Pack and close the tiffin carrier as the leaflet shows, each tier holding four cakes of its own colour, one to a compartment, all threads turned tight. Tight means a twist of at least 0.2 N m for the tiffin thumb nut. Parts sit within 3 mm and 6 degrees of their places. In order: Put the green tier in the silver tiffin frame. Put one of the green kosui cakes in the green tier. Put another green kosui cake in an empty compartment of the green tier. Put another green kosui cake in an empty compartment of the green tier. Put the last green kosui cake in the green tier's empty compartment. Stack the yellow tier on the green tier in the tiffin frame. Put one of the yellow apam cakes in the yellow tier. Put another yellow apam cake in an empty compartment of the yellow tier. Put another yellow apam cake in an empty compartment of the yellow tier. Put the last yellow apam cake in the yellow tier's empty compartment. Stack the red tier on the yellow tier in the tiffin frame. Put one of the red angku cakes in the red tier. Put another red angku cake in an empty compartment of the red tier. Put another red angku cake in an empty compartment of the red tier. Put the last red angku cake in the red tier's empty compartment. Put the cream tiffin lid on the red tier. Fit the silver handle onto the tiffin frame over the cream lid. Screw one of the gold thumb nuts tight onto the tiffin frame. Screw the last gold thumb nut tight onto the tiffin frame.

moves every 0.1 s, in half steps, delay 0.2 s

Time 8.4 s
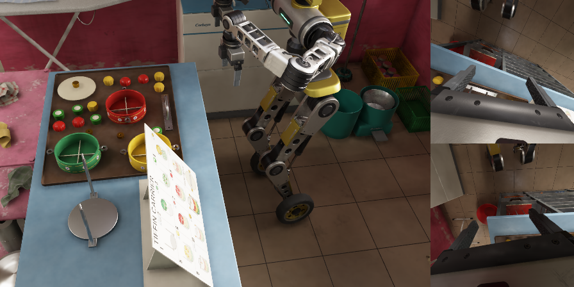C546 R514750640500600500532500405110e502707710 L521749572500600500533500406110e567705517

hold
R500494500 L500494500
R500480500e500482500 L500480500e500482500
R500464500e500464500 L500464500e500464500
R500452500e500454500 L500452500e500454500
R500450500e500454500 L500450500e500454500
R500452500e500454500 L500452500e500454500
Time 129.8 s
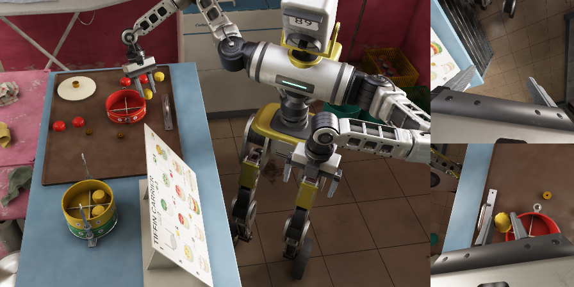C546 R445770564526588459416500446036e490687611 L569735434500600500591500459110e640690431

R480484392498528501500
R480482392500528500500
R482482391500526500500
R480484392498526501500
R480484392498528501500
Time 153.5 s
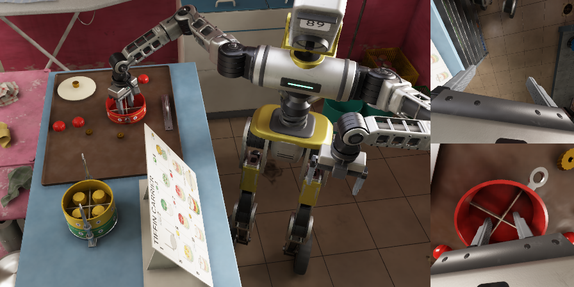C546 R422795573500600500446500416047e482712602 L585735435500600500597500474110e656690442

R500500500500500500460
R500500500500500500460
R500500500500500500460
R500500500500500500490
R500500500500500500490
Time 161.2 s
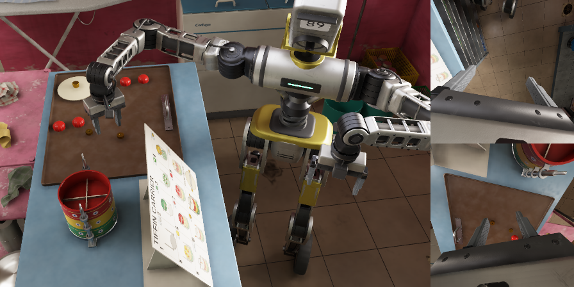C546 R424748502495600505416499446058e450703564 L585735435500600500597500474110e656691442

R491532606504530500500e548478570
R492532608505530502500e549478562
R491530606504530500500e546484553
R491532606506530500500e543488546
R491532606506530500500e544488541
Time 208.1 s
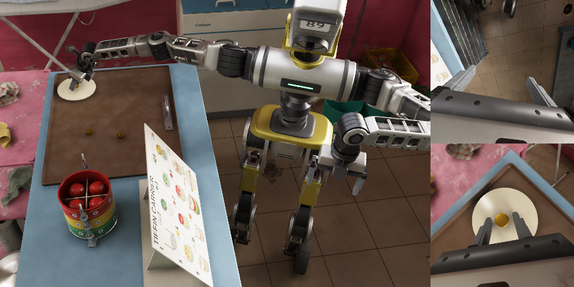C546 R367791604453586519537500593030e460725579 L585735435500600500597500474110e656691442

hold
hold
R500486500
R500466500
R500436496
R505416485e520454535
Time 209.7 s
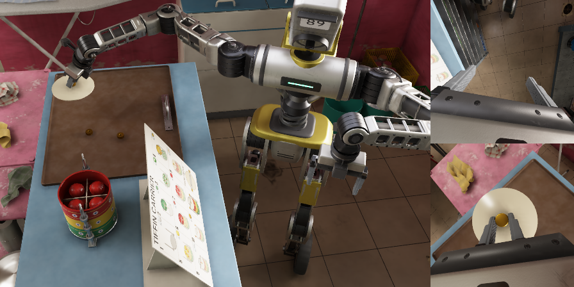C546 R378760567453586519537500593027e467705590 L585735435500600500597500474110e656690442

R529464397e473502469
R530462399
R530460399
R530462399
R530464399
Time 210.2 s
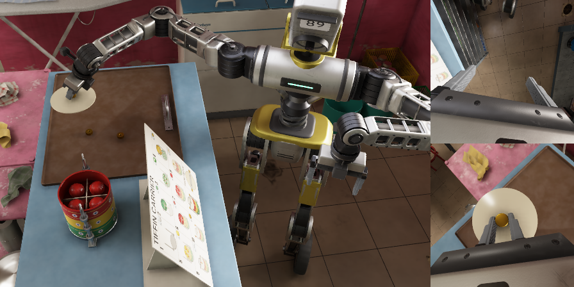C546 R385750540454587519537500593027e461703583 L585735435500600500597500474110e656691442

R530466399
R529468397
R529472397
R531478396
R530482394
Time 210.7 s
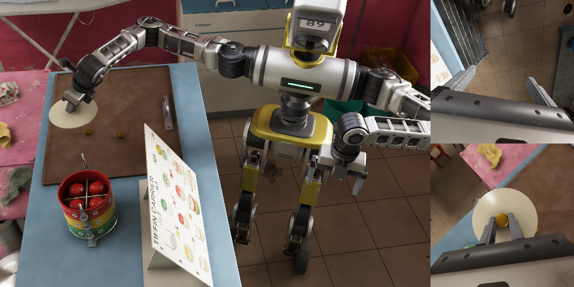C546 R393741513454587519537500593027e452704568 L585735435500600500597500474110e656690442

R530488394
R530492392
R532494392
R532496392
R532498394e505502400
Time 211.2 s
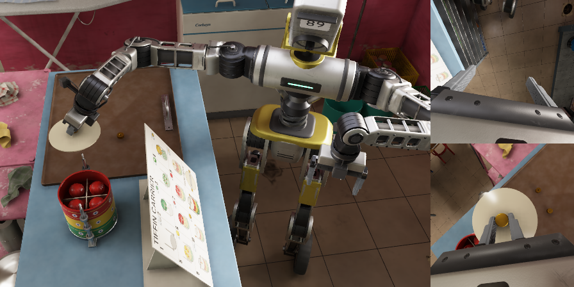C546 R401737485454587519537499593027e445708544 L585735435500600500597500474110e656691442

R532500394e514496401
R530498399
R527500408
R522500429
R514498452
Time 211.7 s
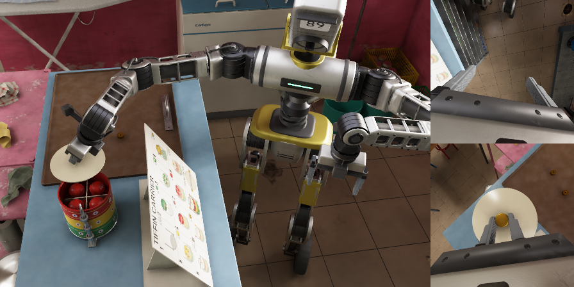C546 R410737457454587519537499593027e448708517 L585735434500600500597500474110e656691442

R506498476
hold
R500500500
hold
R500502500
R500514500
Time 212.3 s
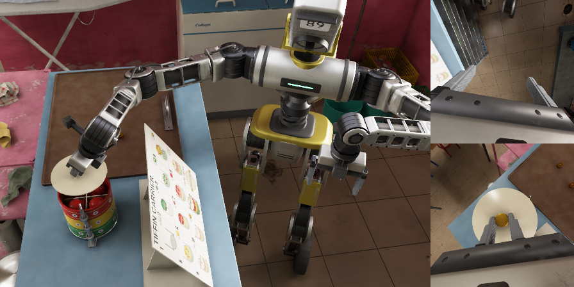C546 R412737448454587519537500593027e452708506 L585735435500600500597500474110e656691442

R501532502
R501554502501500502500
R501568502
R500560500
R500544500
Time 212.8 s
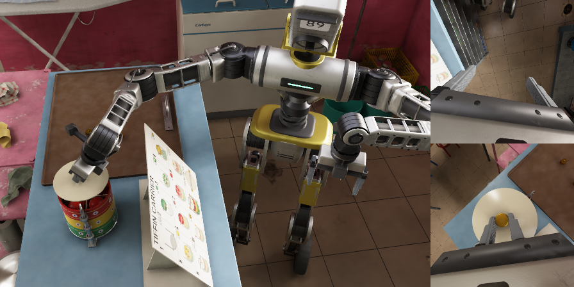C546 R412746448453586519537500593027e451710507 L585735435500600500597500474110e656691442

R502528499
R500520500
R500510500
R500506500500500500514
hold
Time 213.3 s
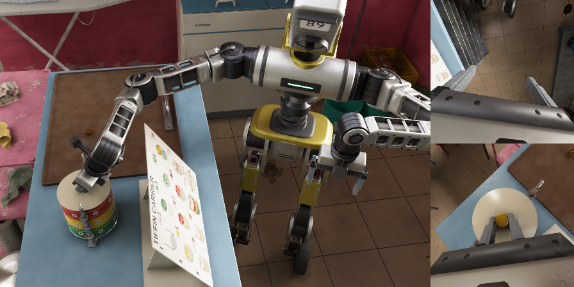C546 R412755448453586519537500593027e451715508 L585735435500600500597500474110e656691442

hold
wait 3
R500484500
R501466502
R504442511
R511430528
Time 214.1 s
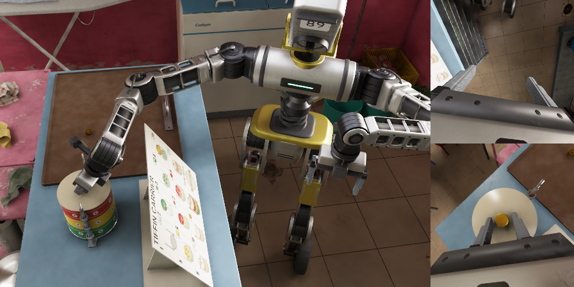C546 R412755448453586519537500593041e451715508 L585735435500600500597500474110e656691442

R521446561
R528474586499502498494
R532496589496506489500
R534504577494510479500
R532506567491512471500
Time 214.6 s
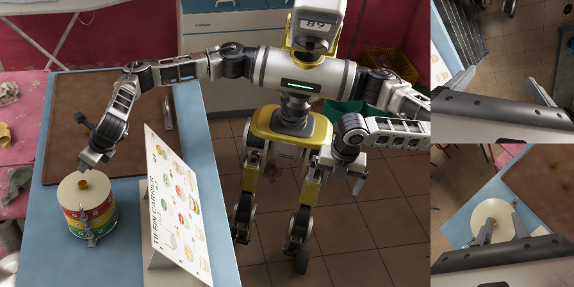C546 R416742460453586518537500593035e447711519 L585735434500600500597500474110e656691442

R529508560488514468500
R529510560485516467500
R531510559486516469500
R531510565490518474500
R533514575497520480500
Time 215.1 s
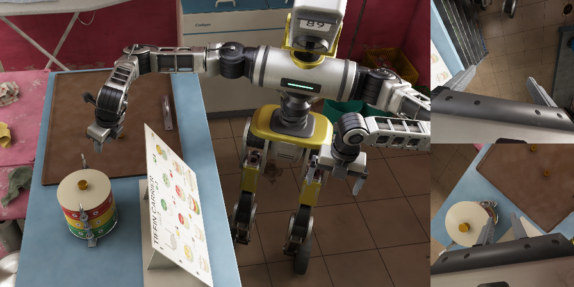C546 R425743477477596513547499588035e445710539 L585735435500600500597500474110e656691442

R534518590506522489500
R536522600514524497500
R535524604519526499500e524484574
R535528604519526499500e529486570
R537530602519526499500e533474564
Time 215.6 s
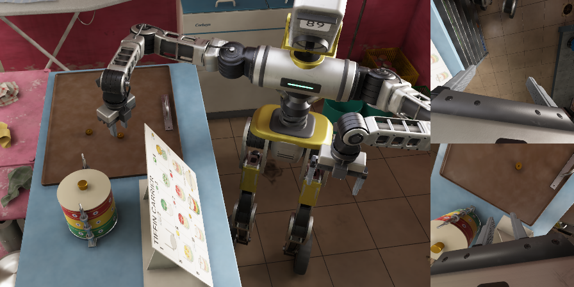C546 R434747499492598516562492578035e449704561 L585735435500600500597500474110e656691442

R537532604521526498500e538456560
R539530603520524497500e543444556
R538528601518524495500e546448553
R537528602518526495500
R537528602517526494500
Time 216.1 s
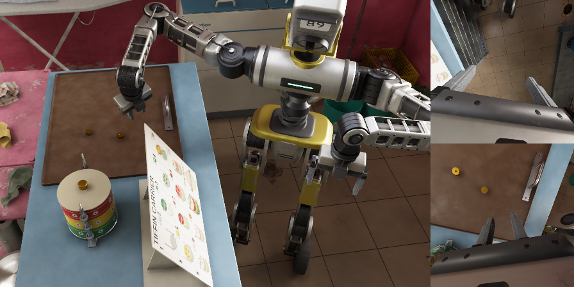C546 R444755526499594534578480559035e458695578 L585735435500600500597500474110e656691442

R538528601517524494500
R540528600517524494500e545476534
R540528600516526492500e544480530
R539530596515526490500e537482524
R535540585514522491500e522488513
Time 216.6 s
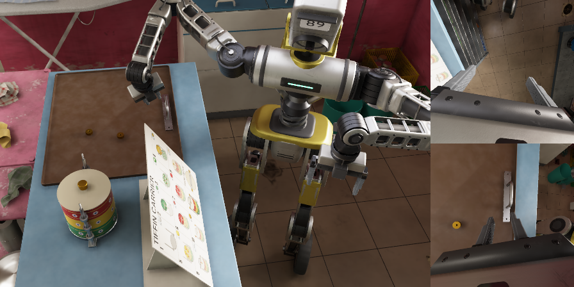C546 R454763553513588546588468535035e471685589 L585735435500600500597500474110e656691442

R528548568512518493500e506498504
R516546543e495508498
R506536517
R501520504500500500500
R500508500
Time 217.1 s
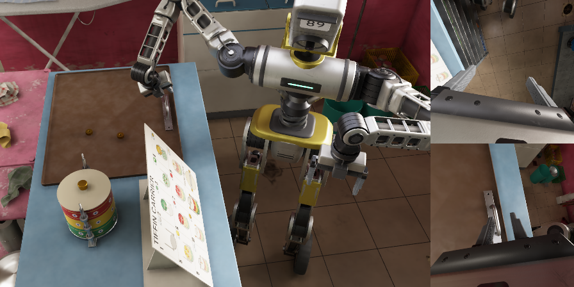C546 R462773574528581552590459515035e476683593 L585735435500600500597500474110e656691442

hold
hold
R500508500
R500520500
R498532501
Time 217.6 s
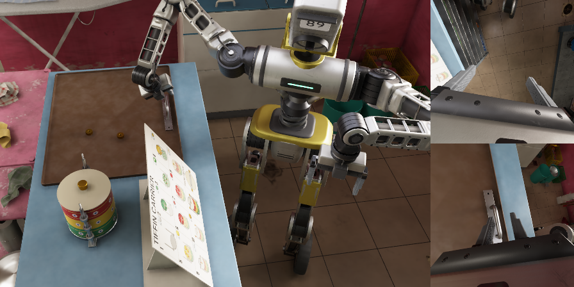C546 R462776574528581552590459515035e475684592 L585735435500600500597500474110e656691442

R498536501
R500532500
R500524500
R500512500
R500504500
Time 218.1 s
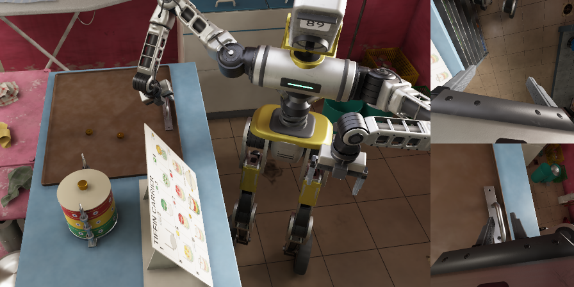C546 R462784574528581552590459515035e470687589 L585735435500600500597500474110e656691442

hold
R500500500500500500466
hold
hold
hold
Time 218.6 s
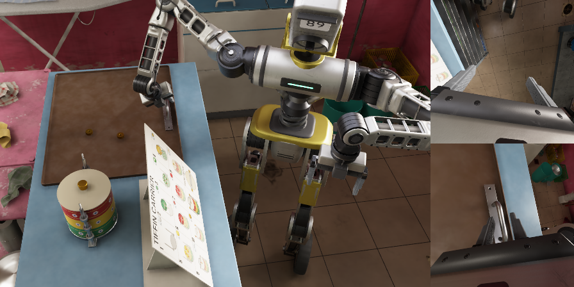C546 R462785574528581552590459515020e469688589 L585735435500600500597500474110e656691442

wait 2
R500482500e512496510
R499462498e523488517
R498434494e533476519
R495414487e534472515
R487414466500496500500
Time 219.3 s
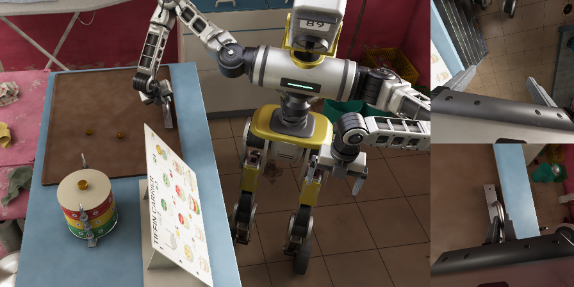C546 R462782574528581552590459515010e472687591 L585735435500600500597500474110e656691442

R480428448502490499500
R474448443501478497500
R474466450501466497500
R477472455500460500500e474492471
R478474455500460500500e476486471
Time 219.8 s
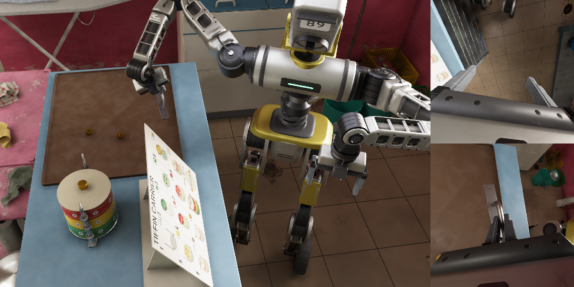C546 R458762565523581554588459522010e474682590 L585735434500600500597500474110e656691442

R478474455500462500500e478480465
R476474454500462500500e479484467
R476474454500460500500e483478466
R476474454500460500500e484482470
R476474454500460500500e489480470
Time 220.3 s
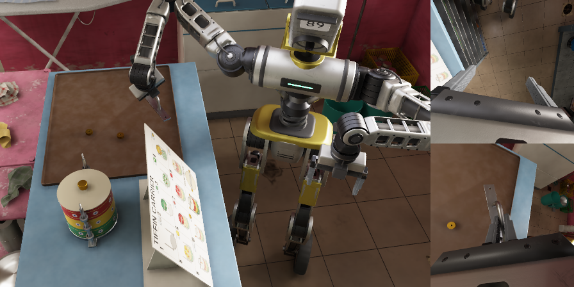C546 R452755552503580559575459552010e468679582 L585735435500600500597500474110e656691442

R476472454498462501500e490486474
R478474453500462500500e490490478
R478474453500460500500e493484475
R477474451500460500500e494488479
R477472451498460501500e494496483
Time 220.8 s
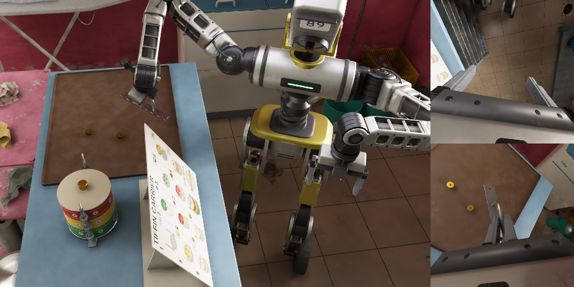C546 R445748540482581556551459576010e464675575 L585735435500600500597500474110e656691442

R477472451500462500500e495488482
R477474451500462500500e498484479
R476476449500460500500
R478478448498460501500
R478480448498460501500
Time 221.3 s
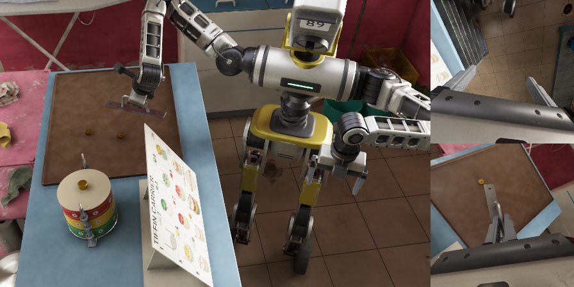C546 R439741527463581546521459589010e463672569 L585735435500600500597500474110e656691442

R478480448500462500500
R477480447500462500500
R477484445500460500500
R479486446499460503500
R479486446499460503500
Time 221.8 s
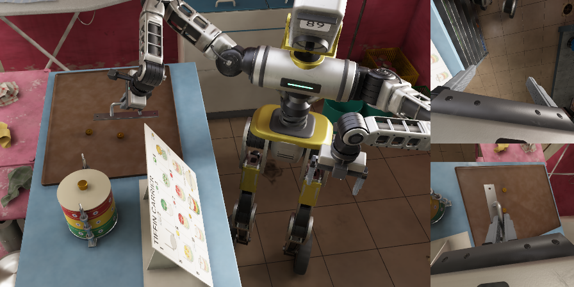C546 R433735513449581530488459590010e460673566 L585735435500600500597500474110e656691442

R479488444500460500500
R479490444500462500500
R481492443500462500500
R481492443498460501500
R482494443498460501500
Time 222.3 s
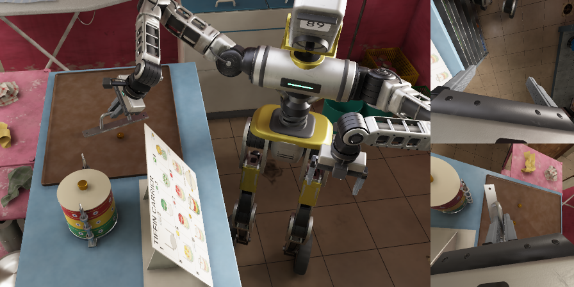C546 R428732498442581510456459580010e457677564 L585735435500600500597500474110e656691442

R482494443498460501500
R482498441500460500500
R480498441500460500500
R482500443500460500500
R484498442498460501500
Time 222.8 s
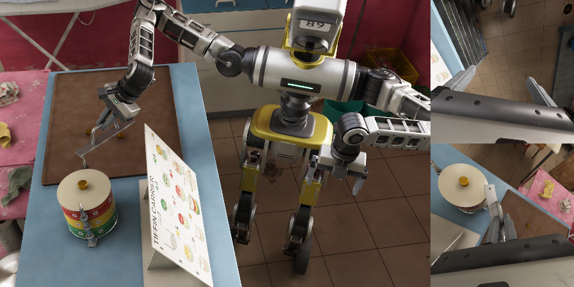C546 R423731483442581488430459559010e454681561 L585735435500600500597500474110e656691442

R484500442498462501500
R482498443500462500500
R482500443500460500500
R484500442498460501500
R485498444498460501500
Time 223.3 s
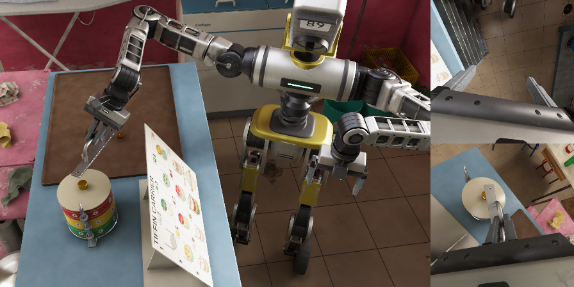C546 R418731467450581468414459530010e450690557 L585735435500600500597500474110e656691442

R484498446500462500500
R486498446501462502500
R487498449499464503500
R491496460498472501500
R494496474500482500500
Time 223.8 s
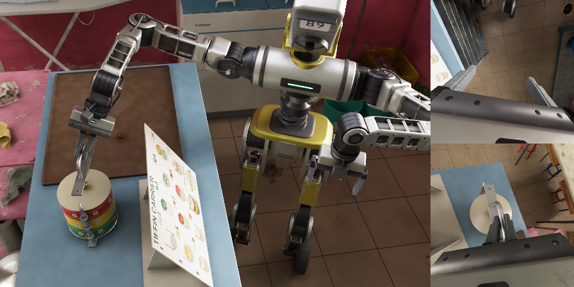C546 R413731452465581453409459498010e448690549 L585735435500600500597500474110e656691442

R498498488500492500500
hold
R500500500
hold
hold
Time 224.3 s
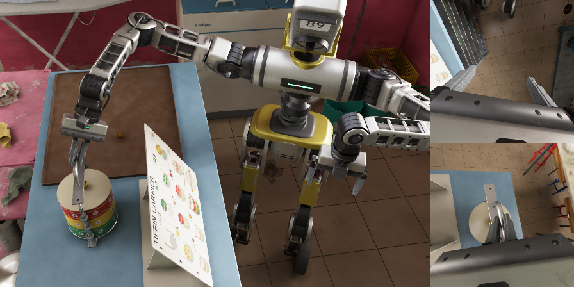C546 R412731446472581448410459485010e448687544 L585735435500600500597500474110e656691442

R503506501
R503514501499500503500
R503518501
R500516500
R500512500
R500510500
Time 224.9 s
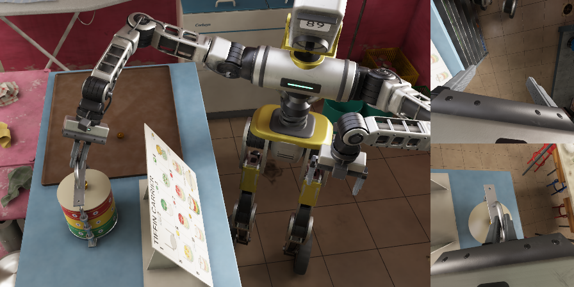C546 R412733446471580447411458485010e448688545 L585735435500600500597500474110e656691442

R500506500
hold
R500500500
hold
hold
R502508499
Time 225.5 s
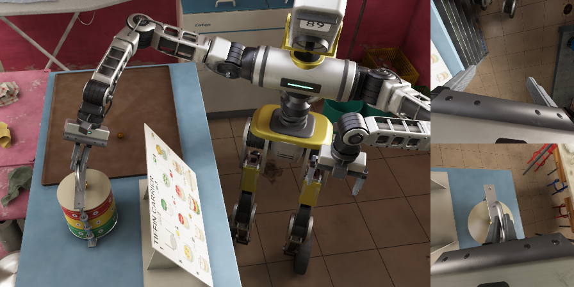C546 R412736446471580447410458485010e448688545 L585735435500600500597500474110e656691442

R502518499
R501522502
R498520501
R500512500
R500504500500500500516
hold
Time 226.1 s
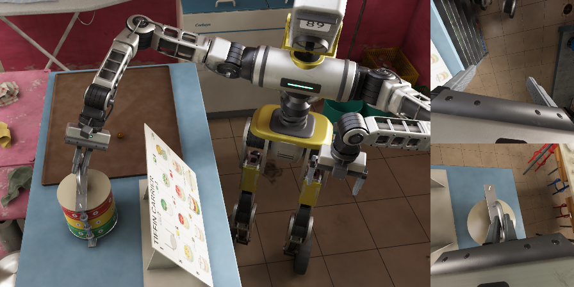C546 R412740446471580447411458485010e448690545 L585735435500600500597500474110e656691442

hold
hold
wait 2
R501486502
R498470507500500500523
R495466532e496532529
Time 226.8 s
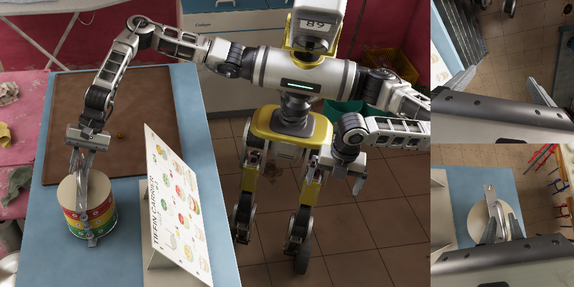C546 R412740446471580447411458485026e448690545 L585735435500600500597500474110e656691442

R493472560502500499500e490602547
R491482578506494498500e493660537 Le500498500
R491488589511490494500e504656511
R491494600514488492500e513608506
R490494609517486494500e513562512
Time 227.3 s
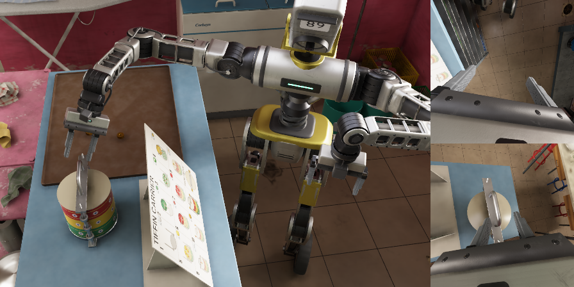C546 R411733457473581448411459483049e446709552 L585735435500600500597500474110e656691442

R490494613519486493500
R489494611519484493500
R493500610519484493500e510516520
R497512610519484495500e513510534
R503530608521482494500e517508545
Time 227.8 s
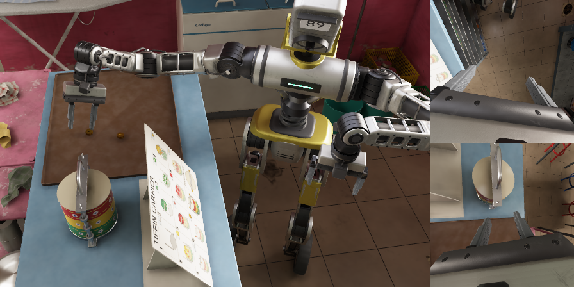C546 R409731485485589456411468467049e450728554 L585735435500600500597500474110e656691442

R507546602524480495500e522510552
R513562589522482496500e527510560
R519576578520482497500e534510566
R521586567520484497500e538506567
R524590557521484498500e537504559
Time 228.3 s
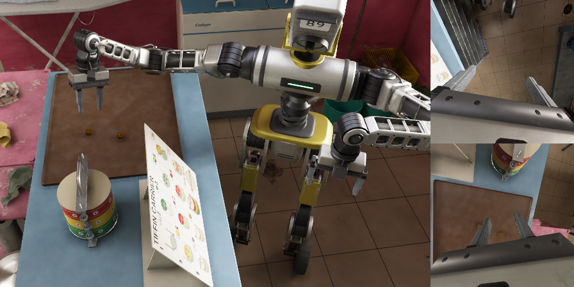C546 R410740511495596471417480448049e455731566 L585735435500600500597500474110e656691442

R526594550519484499500e537512548
R526594550517484500500
R525594548517486500500
R525594548517486500500e538528526
R523592543515486501500e536528521
